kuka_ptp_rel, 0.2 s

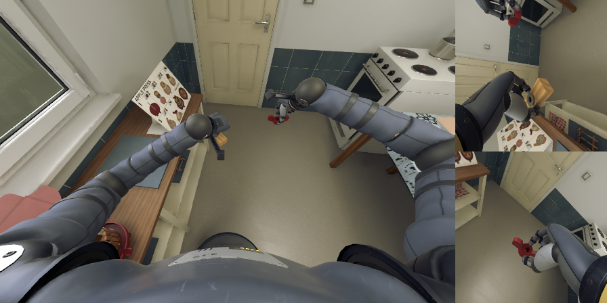R joints 72 49 -75 104 47 -75 60, 595 -212 308, 0 0 -100, 100 -6 0, 12, tips 17 28 124, 18 66 125, 6 45 63, -10 43 56, -22 42 51. L joints 42 24 -54 112 18 -81 0, 547 56 268, 39 32 -86, -63 78 0, 18, tips 16 -24 124, 14 -69 125, 7 -45 62, -10 -43 56, -22 -42 51. Torso joints 812. Base. Camera 121 1 752, 57 1 -82, 1 -100 0

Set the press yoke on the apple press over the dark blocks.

R: PTP_REL {A1 0.01, A2 -0.06, A3 -0.01, A4 -0.06, A5 0.00, A6 -0.01, A7 -0.01}
R: GRIP(0.4)
L: PTP_REL {A1 0.00, A2 0.02, A3 0.02, A4 -0.04, A5 0.03, A6 0.05, A7 -0.02}
L: GRIP(2.7)
SET_base({forward -59.9, left 0.0, turn_left 0.01})
